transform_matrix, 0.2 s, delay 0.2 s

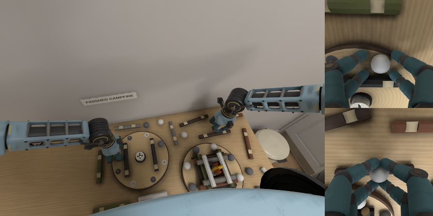R 381 -339 812, 0 0 -100, -5 -100 0, 0, tips 20 -6 130, 19 9 130, -19 7 130, -19 -6 130. L 358 147 799, 0 0 -100, 100 -1 0, 35, tips 18 26 131, 19 -25 131, -19 -25 131, -19 25 131. Base. Camera 122 -15 1463, 54 -11 -84, -19 -98 0
right matrix: 0.999 -0.048 0.005 0.381 -0.048 -0.999 -0.001 -0.339 0.005 0.000 -1.000 0.812; gripper: 0.000; thumb: 0.020 -0.006 0.130; index: 0.019 0.009 0.130; middle: -0.019 0.007 0.130; ring: -0.019 -0.006 0.130
left matrix: 0.010 1.000 -0.002 0.358 1.000 -0.010 -0.002 0.147 -0.002 -0.002 -1.000 0.799; gripper: 0.035; thumb: 0.018 0.026 0.131; index: 0.019 -0.025 0.131; middle: -0.019 -0.025 0.131; ring: -0.019 0.025 0.131
base: 0.000 0.000 0.000

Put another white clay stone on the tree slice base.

right matrix: 0.997 0.071 -0.003 0.341 0.071 -0.997 -0.002 -0.234 -0.003 0.002 -1.000 0.827; thumb: 0.019 -0.001 0.127; index: 0.019 0.001 0.126; middle: -0.019 -0.002 0.126; ring: -0.019 0.002 0.126
left matrix: -0.228 0.974 0.011 0.378 0.974 0.228 -0.003 0.124 -0.006 0.009 -1.000 0.841; gripper: 0.034
